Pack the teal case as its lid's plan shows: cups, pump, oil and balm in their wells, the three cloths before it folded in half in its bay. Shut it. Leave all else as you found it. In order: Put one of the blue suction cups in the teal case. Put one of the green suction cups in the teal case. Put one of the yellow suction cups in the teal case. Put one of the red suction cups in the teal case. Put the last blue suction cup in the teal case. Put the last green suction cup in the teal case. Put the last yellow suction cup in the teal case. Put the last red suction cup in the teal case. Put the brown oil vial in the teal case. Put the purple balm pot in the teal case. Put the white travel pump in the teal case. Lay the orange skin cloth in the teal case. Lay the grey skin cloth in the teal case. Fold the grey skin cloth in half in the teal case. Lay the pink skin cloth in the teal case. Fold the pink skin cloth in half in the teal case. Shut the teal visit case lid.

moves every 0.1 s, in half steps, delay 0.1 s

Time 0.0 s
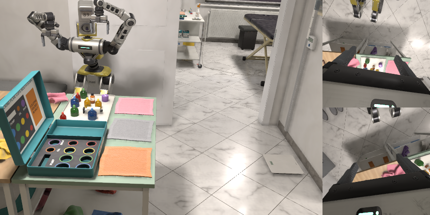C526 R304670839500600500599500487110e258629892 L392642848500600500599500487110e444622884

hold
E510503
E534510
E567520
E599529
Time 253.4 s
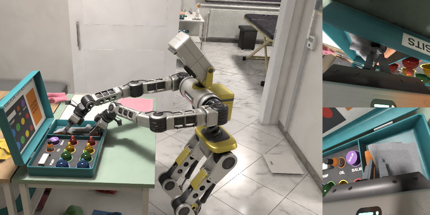C526 R378729630440578484499519598015e471681679 L415729633437576513500517401015e505680581

R500500494 L500500494
R501498490 L501498492
R500492489 L500492489
R500486489 L500486489
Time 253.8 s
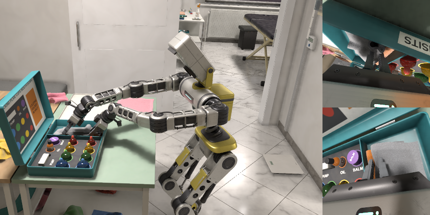C526 R378728629440578484499519598015e473680675 L415728631437577513500517401015e506680580

R501472485e517482457 L500472487
R503456486e511476474 L501458485
R508442490 L510444491
R514438503 L516436501
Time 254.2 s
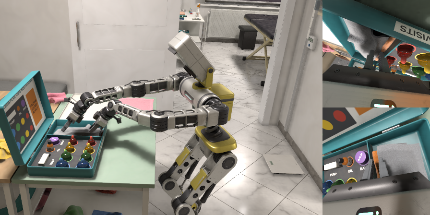C526 R379719626440578484499519598015e473676672 L415720629437576513500517401015e506675577

R521432512 L523430508
R531426515 L529426514
R526440511 L523440512
R513466506 L511466506
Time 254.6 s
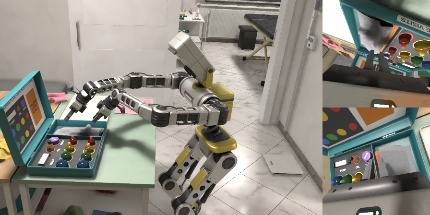C526 R384706628440578484499519598015e469670685 L420706631437576513500517401015e507668574

R502490501
R498498499 L498498499
hold
R501500498
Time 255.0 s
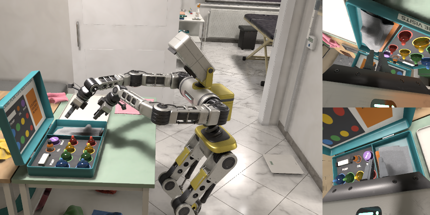C526 R384703629440578484499519598015e469668687 L421703631437577513500517401015e508666574

hold
hold
R499506502500500500494 L499506502500498500494
R494530511504500499500 L495530509
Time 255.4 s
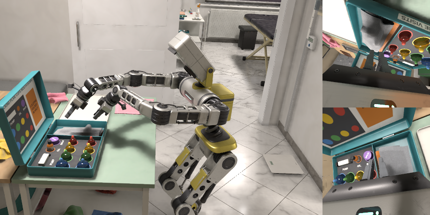C526 R384704629440578484499519598008e469668688 L421704631437577513501517401008e507666574

R489556519507500498497 L490556518498500499497
R488570521508500496500 L486570521497500497500
R488570523508500496500 L488570521
R488568523508500496500 L489568519498500499500
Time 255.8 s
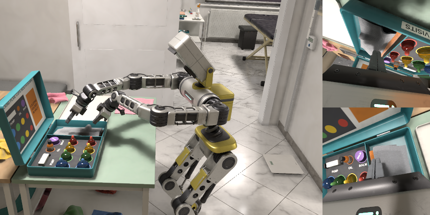C526 R382715633442580488500515599001e469673687 L419715635438578511501516401000e506671579

R488568521507500498500 L488566517496500499500
R490560516504500499500 L490560516
R494550511 L494552513
R496536505 L496536505
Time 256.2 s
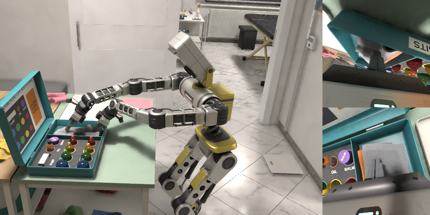C526 R380730637443581491500511599001e470680684 L416730639438578510502514401000e504679586

R499524504 L500522500
L500510500
R499506502
hold
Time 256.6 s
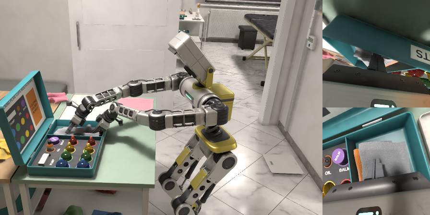C526 R380733637442581491500511599001e470682684 L416733639438578510501514401000e504681587

hold
R499504496498500499500
R497504490497500501500
R496504488495500502500
R494504485495500502500
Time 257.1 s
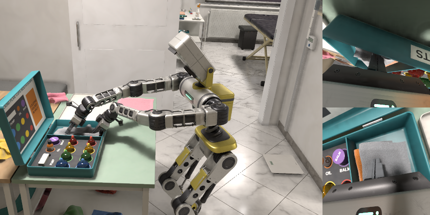C526 R379733636442581490500512599001e470682683 L416733639438578510501514401000e504681587

R494504485495500502500
R495502483495500502500
R494502485495500502500
R494504485495500502500
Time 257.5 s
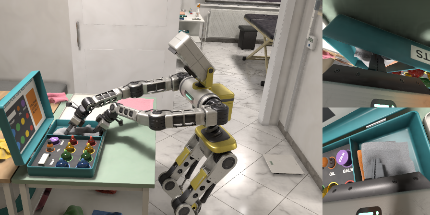C526 R378733634440579488500515599001e471682680 L416733639438578510501514401000e504681587

R495504483493500502500
R496502486493500502500
R498502489
hold
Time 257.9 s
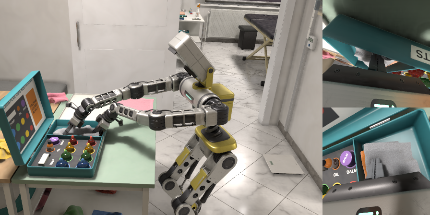C526 R377733632439577485500519598001e472683677 L416733639438578510501514401000e504681587

R499504496
hold
hold
hold
R501492498 L500492500
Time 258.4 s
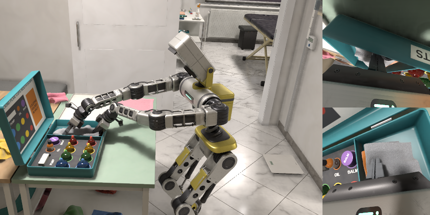C526 R377733631438577485500519598001e472683677 L416733639438578510501514401000e504681587

R501476498 L500478500
R503452499 L504454499
R509432499500500500529 L509432499500500500530
R513420500 L513420500
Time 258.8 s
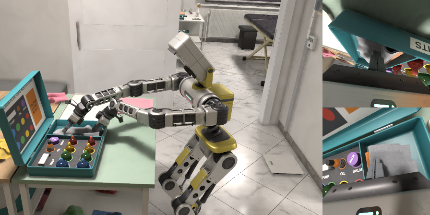C526 R378723631439577485500519598012e470678682 L417724639438578510501514401018e504676585

R517422500500502500540 L517422500500502500540
R527448501499506496534 L523448489499508497534
R538476500501512490500 L529476476496514494500
R545490499503516486500 L536490470492518493500
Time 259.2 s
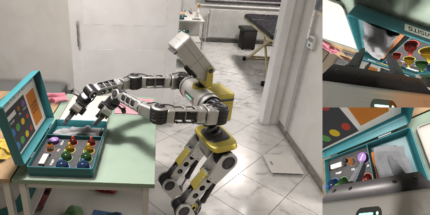C526 R384712631440579488505518598063e469672688 L422712636440579512496512401064e506669579

R554490498503520484500 L544490464493522491500
R561490500502522482500 L550488460493524491500
R566488500502524482500 L551488456491526490500
R568486500503524480500 L553488457489528488500
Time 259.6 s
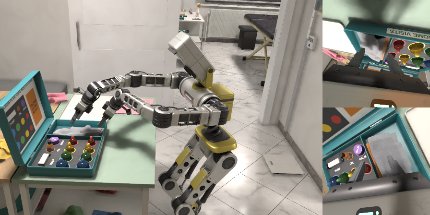C526 R397709631450586499523515596063e469668688 L432709628448584517479507402064e511667566

R570486499503524478500 L556486456489530488500
R568486498505526480500 L556486456489528488500
R566488498505524480500 L553486457491526489500
R564488499502522482500 L550488460491526489500
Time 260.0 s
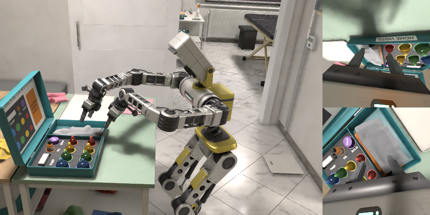C526 R412706631464593509542508590063e469665686 L444706618459589520459502409064e517664556

R558488499501520484500 L545490463491524490500
R549490500503518484500 L539490467493520491500
R540494499503516486500 L531492473494516494500
R522496499 L518496485497510497500
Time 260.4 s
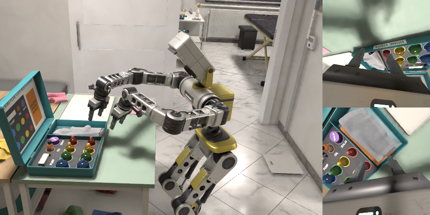C526 R423704631476596515555501583063e470664685 L453704611468592521445500416064e522663550

hold
R500500500
hold
hold
B500500498
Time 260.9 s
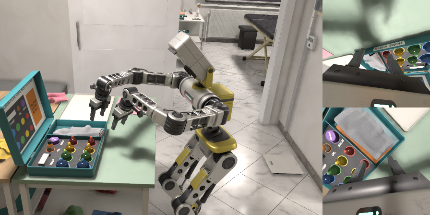C526 R424704630477596515556500583063e470663685 L454704610469593521444500417064e522663549

B500500491
B500500481
B500500470
R499500502 L499500502 B500500461
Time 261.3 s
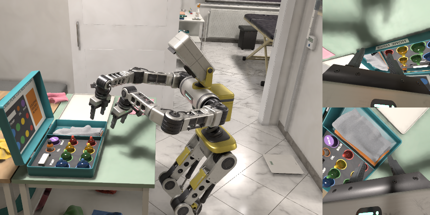C526 R423704638478596516560500580063e472664690 L452704617470593523440500420064e517663552

B500500453
R501500502 L500500502 B500500445
L500500502 B500500437
R500500502 B500500431
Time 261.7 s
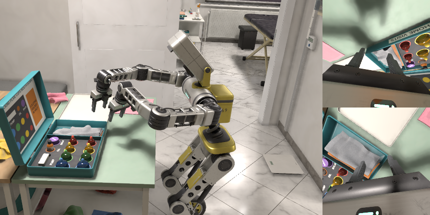C526 R422704663481596520572500569063e479664707 L447704637474593527427500431064e500663563

R500500502 L500500502 B500500427
B500500424
B500500422
B500500420
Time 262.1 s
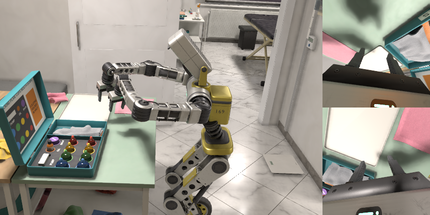C526 R427704693485596523585500553063e489664722 L446704663480593532415500447064e486663576

R500500500 B500500421
B500500423
B500500426
B500500430
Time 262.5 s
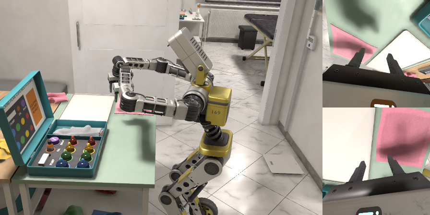C526 R442704730492596526596500529063e513664743 L453704696489593536404500472064e467663605

B500500435
B500500442
B500500450
R499500498 L499500498 B500500458
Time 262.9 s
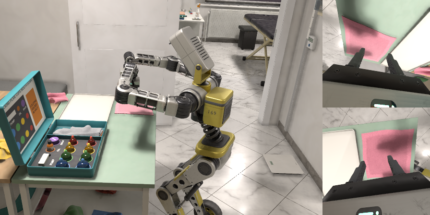C526 R458704752497596527599500511063e530664752 L462704716496593537401500489064e460663625

B500500467
R499500498 L499500498 B500500477
R499500498 B500500487
R498500497 L499500498
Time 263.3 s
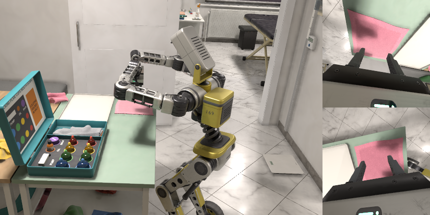C526 R466704760499596527600500504063e537664755 L467704724499593537400500497064e458663633

L499500498
hold
hold
hold
R501524504 L500524503
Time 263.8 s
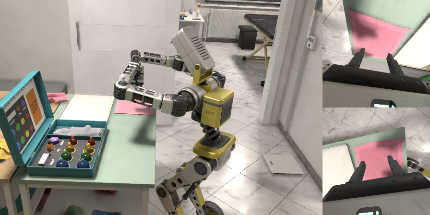C526 R466704760499596527600500504063e537664755 L467704724499593537400500497064e457663633

R500550507 L500548507
R501570512500502500500 L499568513500502500500
R502576513 L499576513
R500580514500502500500 L499580513500502500500
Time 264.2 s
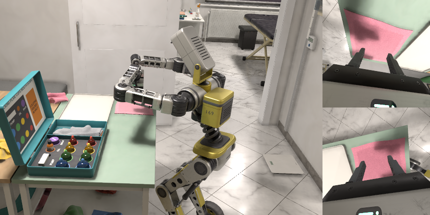C526 R466713761499596528600500503063e537668756 L467713726499593538400500497064e457668634

R500580514500502500500 L498578511500502500500
R501570512500502500500 L498570511
R501558509500502500500 L499558508
R501546504 L499544506
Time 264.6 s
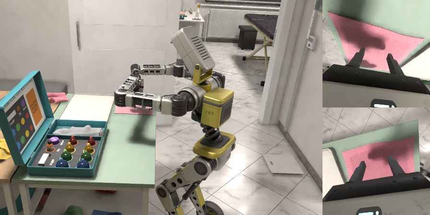C526 R466731765500596527600500501063e538678757 L467731728500593537400500499064e458678637

R501534502 L500534500
R500524500 L500524500
R500516500 L500514500
L500508500
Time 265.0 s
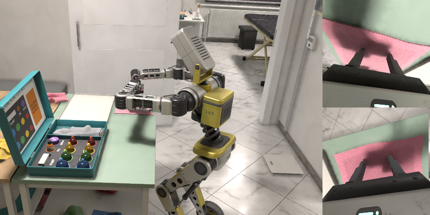C526 R466738765500596528600500501063e538681757 L467738729499593538400500499064e458680637

hold
hold
R500506500500500500493 L500506500499502498493
hold
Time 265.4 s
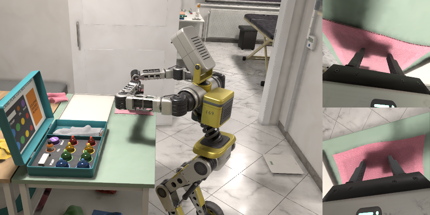C526 R466738765500596528600500501063e538681757 L467738729499592538400500499064e458680637

R500506500499500498497
L502506499500498500497
hold
L499506498497500500500
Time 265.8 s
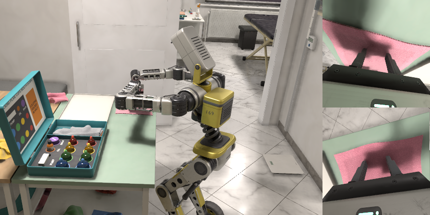C526 R466738765500596528600500501054e538681756 L467738729499592539400499499054e458680637

hold
R500506500498500501493 L500506500499500498493
hold
hold
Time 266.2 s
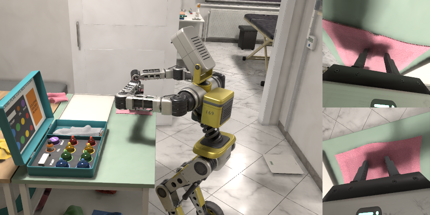C526 R466738765499596527600500501048e538681757 L467738729500592538400500499047e458680637

hold
R500506500500500500493 L499506498500500500493
hold
R500506500499500498497 L500506497497500500497
hold
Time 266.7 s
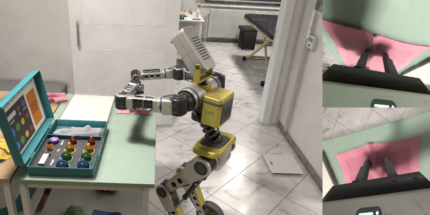C526 R466738765499596528600501501038e538681757 L466738729499592538400500499038e458680637

L500506500
hold
R500506500500500500493 L500506500499500498493
hold
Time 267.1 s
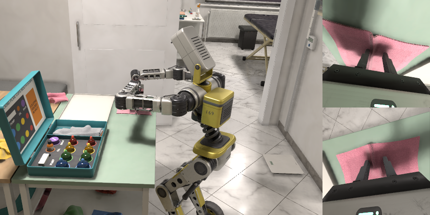C526 R466738765500596527600500501031e538681756 L467738729499593538400500499031e458680637

hold
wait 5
R500506500500500500493 L500506500500500500494
hold
hold
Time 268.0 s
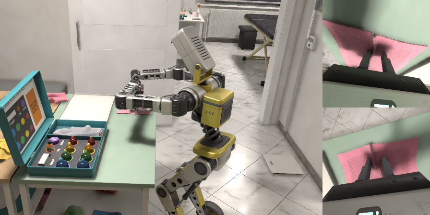C526 R466738765499596528600500501024e538681757 L467738729499592538400500499025e458680637

L500506497
R500506500499500498493 L500506497499500498497
hold
hold
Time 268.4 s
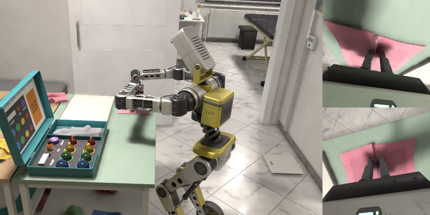C526 R466738765500596528600500501018e538681756 L467738729500592538400500500022e458680637

hold
R500506500500500500493
hold
hold
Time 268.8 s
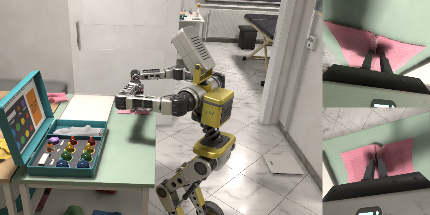C526 R466738765500596528600500501011e538681756 L467738729500592538400500500022e458680637

hold
R500506500500500500496
hold
R500506500499500498497
hold
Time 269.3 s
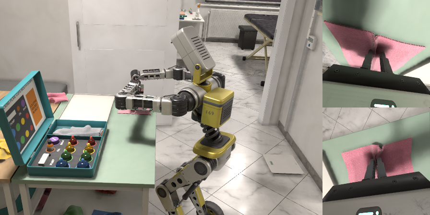C526 R466738765500596528600500500007e538681756 L467738729500592538400500500022e458680637

hold
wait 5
R502494499
R502482499
R500472497
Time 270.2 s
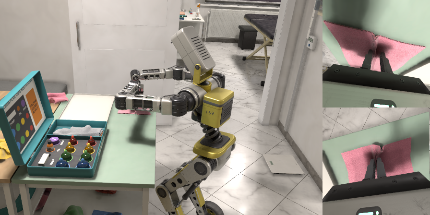C526 R466737765500596528600499500007e538680756 L467738729500592538400500500022e458680637

R499470496 L499506498497500500495
R498472497
R499480498
R499490498
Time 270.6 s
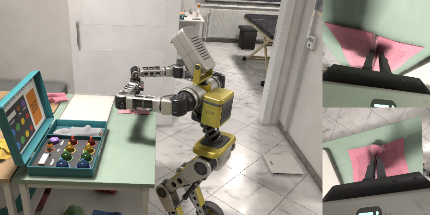C526 R466731764500596528600499500007e538677757 L466738729500593538400500500018e458680637

hold
hold
L502506499500500500496
hold
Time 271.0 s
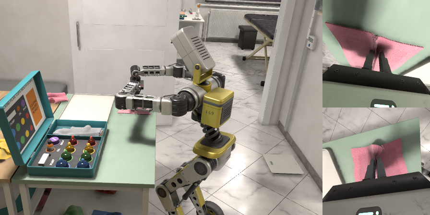C526 R466730764500596528600499500007e538677757 L466738729499593538400499500016e458680637

hold
R500500500500498503500
hold
R500500503500500500500
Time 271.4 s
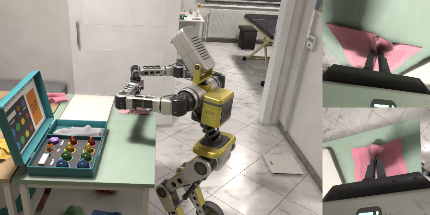C526 R466730764499596527600501501007e538677757 L466738729499592538400499500014e458680637

hold
hold
hold
hold
L500506497499498498495
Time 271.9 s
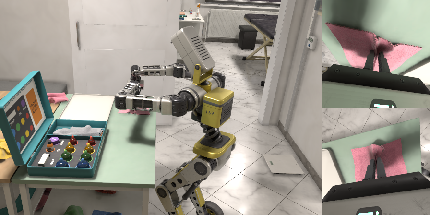C526 R466730764500596527600500501007e538677757 L466738729499592538400499500014e458680637

hold
L500506497497500500497
R500502500
hold
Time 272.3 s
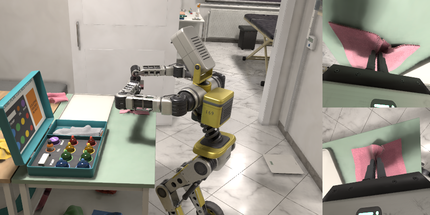C526 R466730764500596527600500501007e538677757 L466738729499593538400500499007e458680637

hold
L502506499499500498497
hold
R498496501 L500498497
R500490503503500500500 L500482497500498497500
R500482503 L500462497502498496500
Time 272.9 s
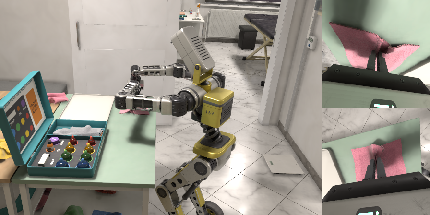C526 R466730764500596528600500501007e538677757 L467737729500593538400500500006e458680637

R500474503503500500500 L499446496
R500464503503498500500 L500438497503498498500
R498454501506496501500 L502432499505496497500
R494444502506494501500 L502428499503494498500
